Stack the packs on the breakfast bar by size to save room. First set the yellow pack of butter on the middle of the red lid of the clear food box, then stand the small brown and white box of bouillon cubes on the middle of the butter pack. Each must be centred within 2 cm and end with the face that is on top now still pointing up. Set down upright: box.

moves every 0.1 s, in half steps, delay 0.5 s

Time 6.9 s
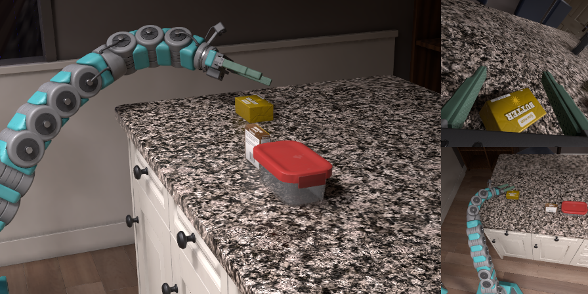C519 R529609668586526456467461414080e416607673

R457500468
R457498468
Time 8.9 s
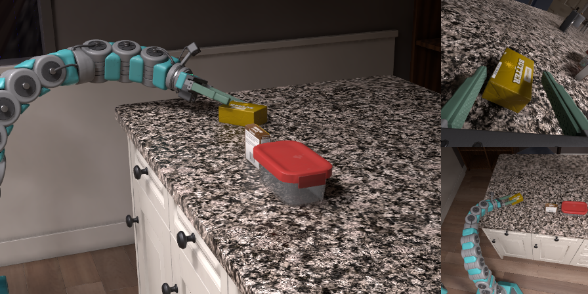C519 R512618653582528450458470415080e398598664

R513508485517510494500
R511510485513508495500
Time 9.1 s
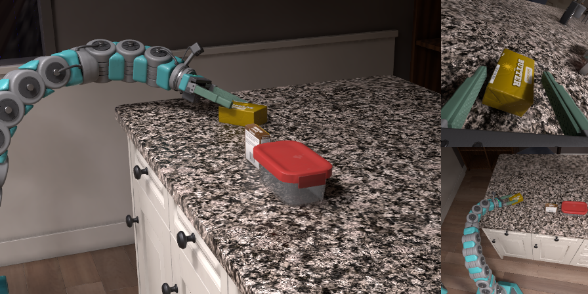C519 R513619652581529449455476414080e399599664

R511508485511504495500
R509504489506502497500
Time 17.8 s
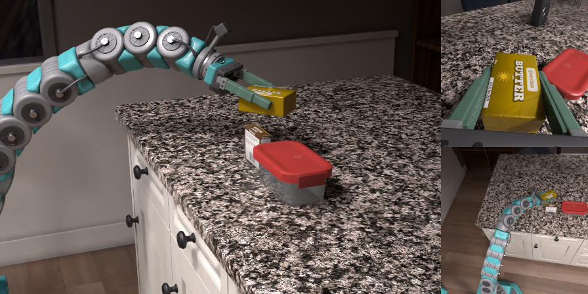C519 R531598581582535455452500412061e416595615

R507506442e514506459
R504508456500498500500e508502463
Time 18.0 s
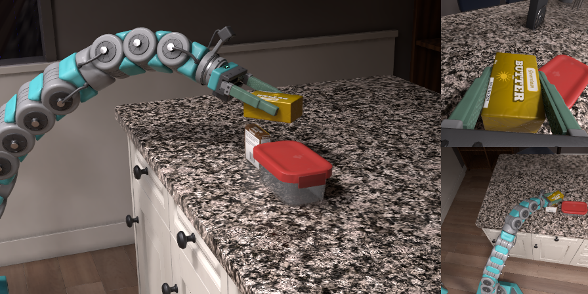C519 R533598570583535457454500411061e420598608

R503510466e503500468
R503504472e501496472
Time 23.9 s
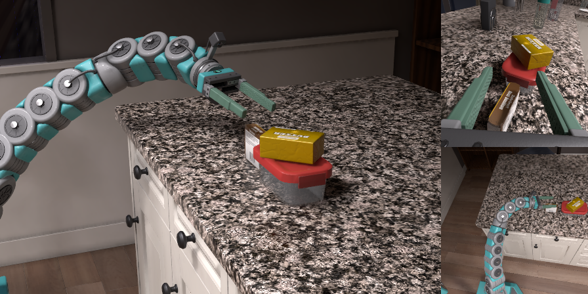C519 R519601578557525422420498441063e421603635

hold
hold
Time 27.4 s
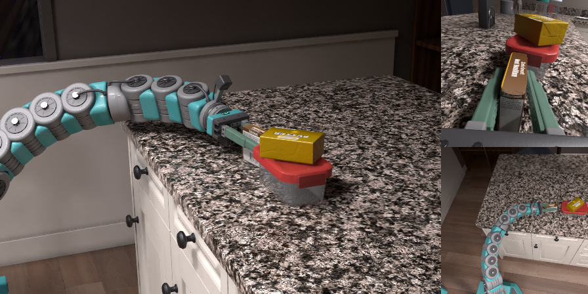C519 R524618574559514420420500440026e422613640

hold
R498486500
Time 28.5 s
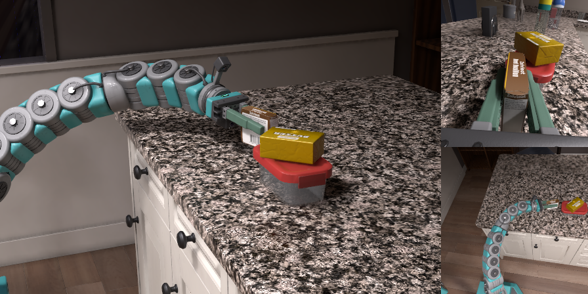C519 R525606573562514423422500437024e422608636

R529478422498478498500
R527492426498482498500
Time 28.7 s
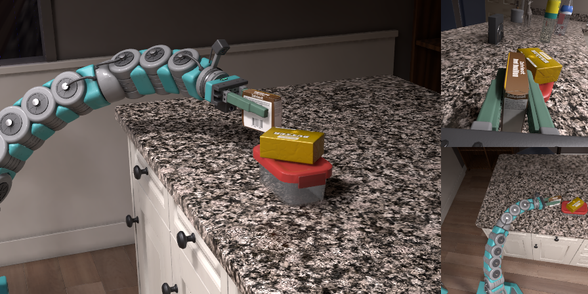C519 R526597570568515428428500431024e420603630

R522506438
R515508451498496498500
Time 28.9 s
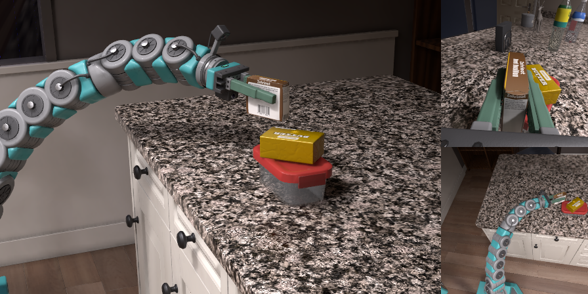C519 R530589563575515436435500424024e420599621

R509506469
R506504482
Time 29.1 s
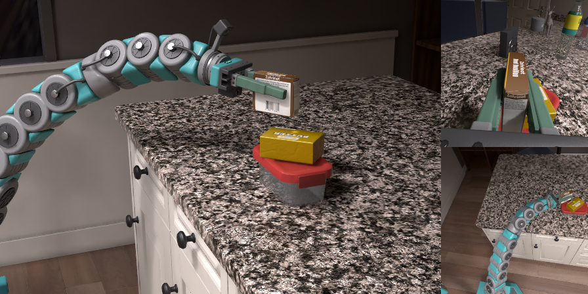C519 R533586554581515443443500418024e421597610

R501500494
hold
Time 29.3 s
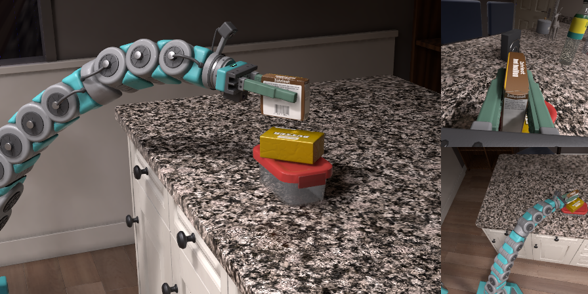C519 R537586546584515448447500415024e423599601

hold
R498498502
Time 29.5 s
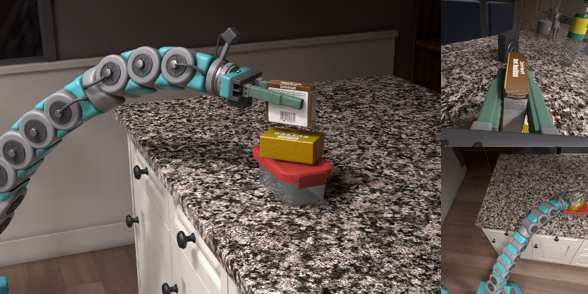C519 R538587542585514449448500414024e425601596

hold
R498506502
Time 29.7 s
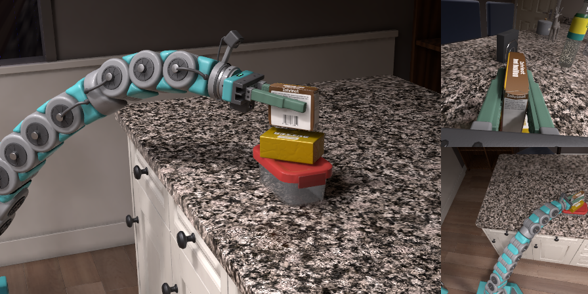C519 R539588540585514449448500414024e426602595

R496514502
R496512500
R498510500
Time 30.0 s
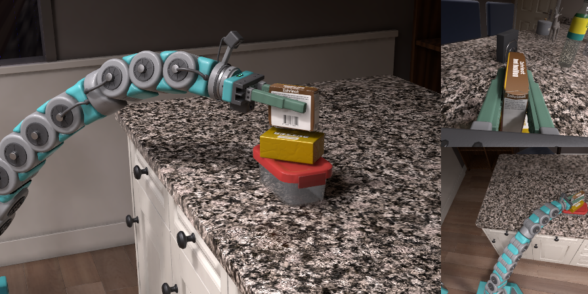C519 R539588540585514449448500414024e426602595

hold
hold
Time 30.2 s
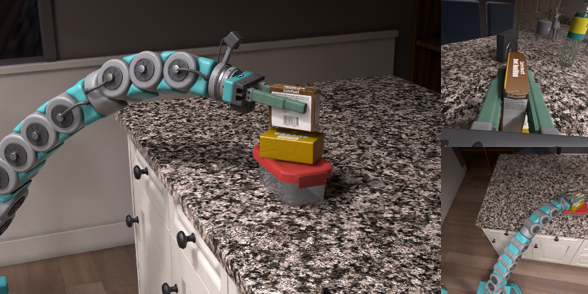C519 R539589540585514449448500414024e426602595

hold
hold
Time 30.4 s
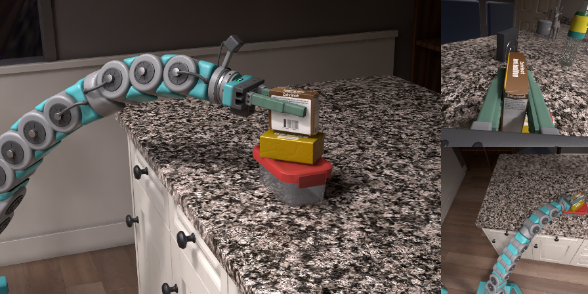C519 R539590540585513449448500414024e425601595

R498498502
R498498504
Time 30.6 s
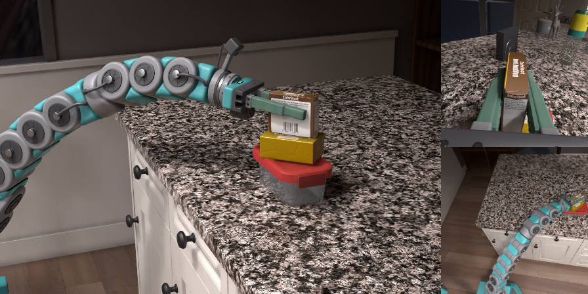C519 R539591540585514449448500414024e425602595

hold
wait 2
R498498502500500500524
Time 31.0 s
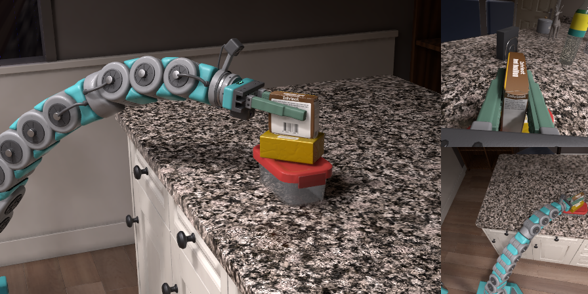C519 R539591540585514449448500414024e425602595

hold
hold
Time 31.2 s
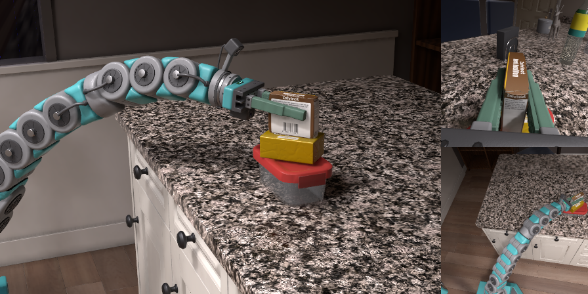C519 R539591540585514449448500414024e425601595

hold
hold
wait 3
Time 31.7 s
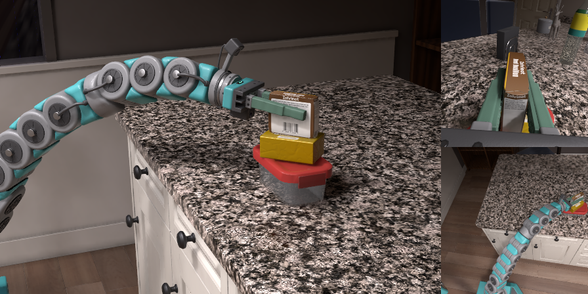C519 R539591540585514449448500414026e425602595

R492496503
R485496509
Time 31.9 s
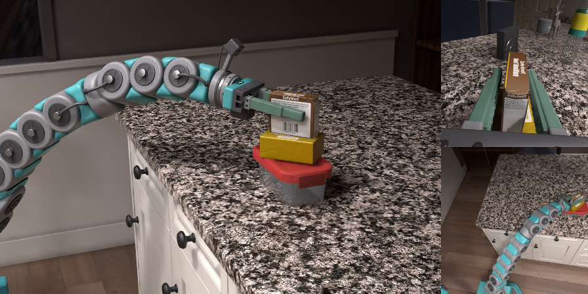C519 R539591541585514449448500414040e425602595

R472494517
R457490526
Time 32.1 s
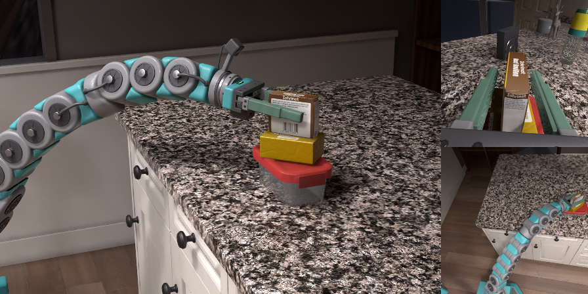C519 R539591541585514449448500414048e425601595

R441488535
R430492542
R427490545
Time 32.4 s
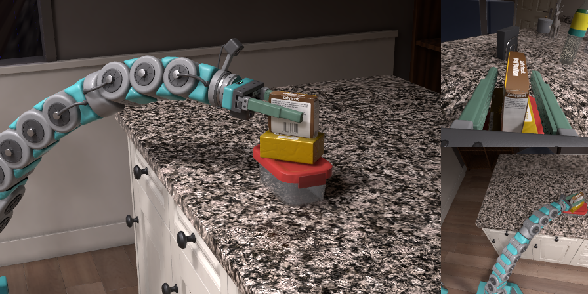C519 R539591541585514449448500414048e424601596

R432492540
R443494535e446480541
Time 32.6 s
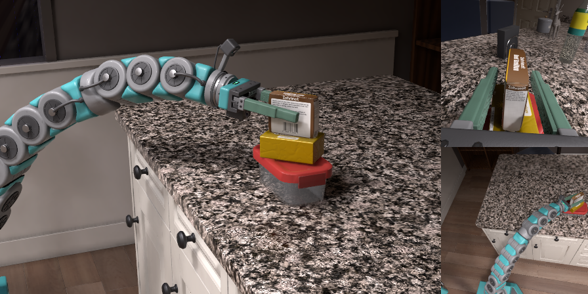C519 R535591543585513449448500414048e418597599

R453494530e456484536
R466496521
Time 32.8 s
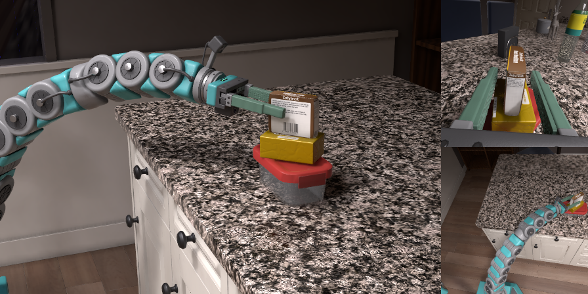C519 R530590546585513449448500415048e414595601

R477498514
R487496507
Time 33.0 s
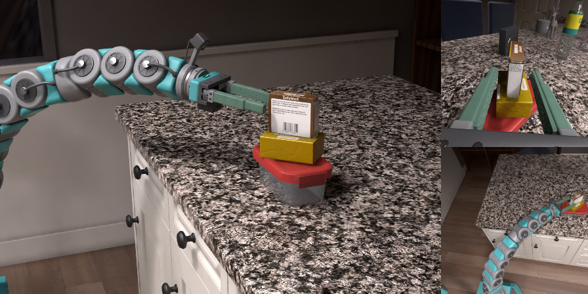C519 R520589552585513449448500414048e402590608

hold
hold
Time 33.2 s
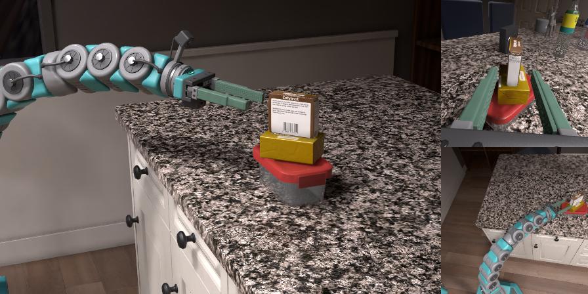C519 R514589556585513448448500415048e397589613

hold
R498498500
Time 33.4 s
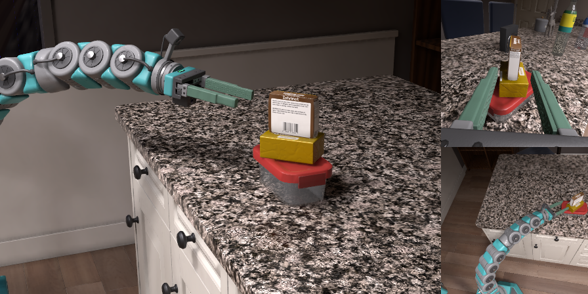C519 R511589557585513449448500415048e395588614

hold
hold
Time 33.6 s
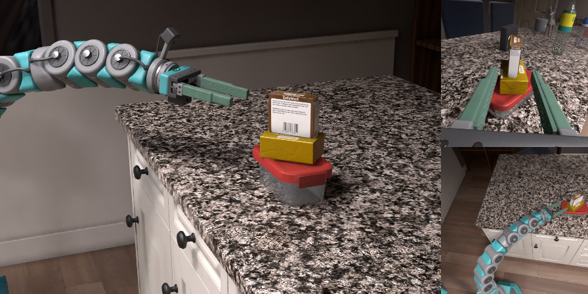C519 R510589558585514449448500414048e394588615

hold
hold
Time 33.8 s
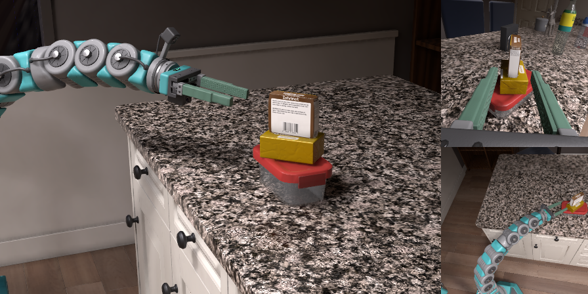C519 R510589558585514449448500414048e394588615

hold
hold
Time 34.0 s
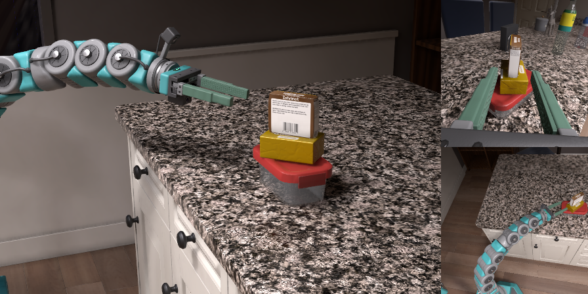C519 R510589558585514449448500414048e394588615

hold
hold
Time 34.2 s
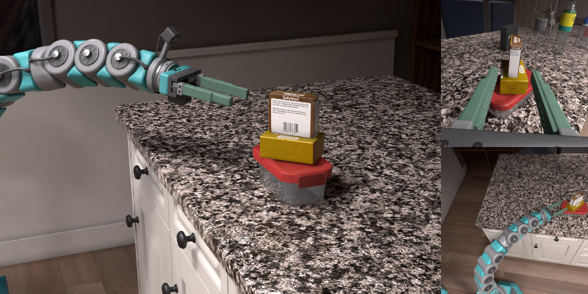C519 R510589558585514449448500414048e394588615

hold
hold
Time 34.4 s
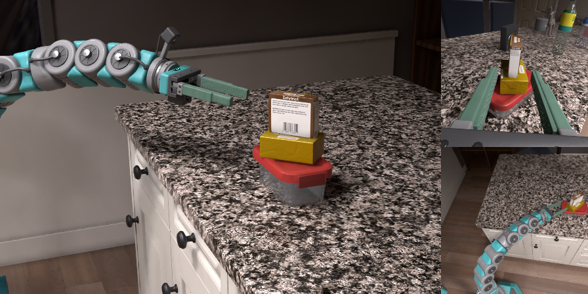C519 R510589558585514449448500414048e394588615

done
